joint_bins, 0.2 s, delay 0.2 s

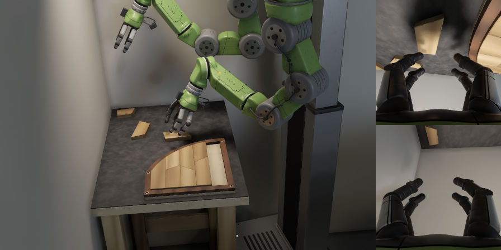R joints 19 -12 91 66 123 150 23, 534 -333 328, 51 -9 -85, 19 98 0, 60, tips 18 -38 147, 18 38 147, -18 38 147, -18 -38 147. L joints -56 -28 56 85 11 -115 1, 398 -73 71, 54 1 -84, -4 100 -2, 59, tips 18 38 147, 18 -38 147, -18 -38 147, -18 38 146. Torso joints 741. Base. Camera 636 1415 910, -17 -86 -49, -97 23 -6

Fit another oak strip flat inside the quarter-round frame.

128 128 128 128 128 128 128 123 128 128 128 128 128 128 128 128 128 128 128 128 128 129 127 127 128 130 124 120 128 128 128 128 128 128 128 128 128 128 128 128 128 128 128 128
